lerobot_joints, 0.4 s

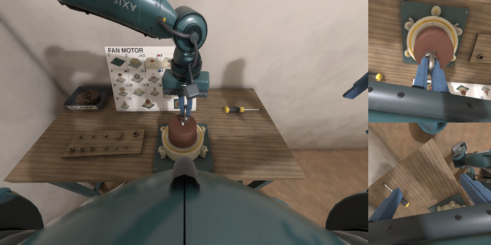R joints 134 87 -103 119 -71 114 -33, 309 -389 295, 1 2 -100, -94 35 0, 110. L joints 129 9 -120 101 -52 66 67, 391 -4 211, 0 0 -100, 11 99 0, 9. Torso joints 390. Base. Head 0 50. Camera 106 0 493, 64 0 -77, 0 -100 0
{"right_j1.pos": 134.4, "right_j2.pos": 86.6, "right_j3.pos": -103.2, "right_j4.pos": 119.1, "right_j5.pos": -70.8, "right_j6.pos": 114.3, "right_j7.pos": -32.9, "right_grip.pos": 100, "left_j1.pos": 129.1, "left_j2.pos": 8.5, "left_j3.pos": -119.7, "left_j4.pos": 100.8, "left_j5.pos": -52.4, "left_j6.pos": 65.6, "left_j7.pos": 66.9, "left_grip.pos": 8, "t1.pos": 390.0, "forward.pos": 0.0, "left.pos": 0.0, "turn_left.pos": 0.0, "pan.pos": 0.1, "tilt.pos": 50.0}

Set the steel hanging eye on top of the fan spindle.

{"right_j1.pos": 134.4, "right_j2.pos": 86.6, "right_j3.pos": -103.1, "right_j4.pos": 119.1, "right_j5.pos": -70.8, "right_j6.pos": 114.3, "right_j7.pos": -32.9, "right_grip.pos": 100, "left_j1.pos": 128.2, "left_j2.pos": 9.6, "left_j3.pos": -121.0, "left_j4.pos": 102.3, "left_j5.pos": -54.1, "left_j6.pos": 64.1, "left_j7.pos": 66.9, "left_grip.pos": 0, "t1.pos": 390.0, "forward.pos": 0.0, "left.pos": -0.2, "turn_left.pos": 0.0, "pan.pos": 0.1, "tilt.pos": 50.0}
